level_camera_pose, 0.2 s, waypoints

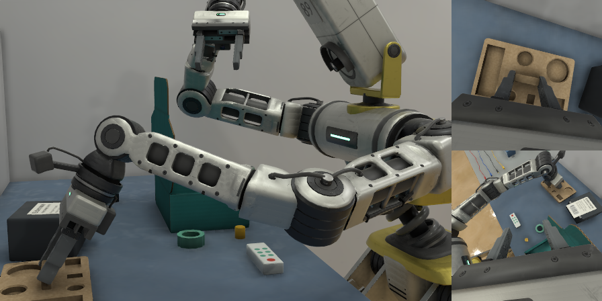R -16 -3 1041, -8 71 -70, -99 0 11, 61. L -251 285 735, -49 86 -15, -28 0 96, 44. Base. Camera 329, 0 16 99, 100 0 0
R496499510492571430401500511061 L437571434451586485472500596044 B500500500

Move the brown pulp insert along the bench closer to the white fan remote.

L439564435451586485471500596034
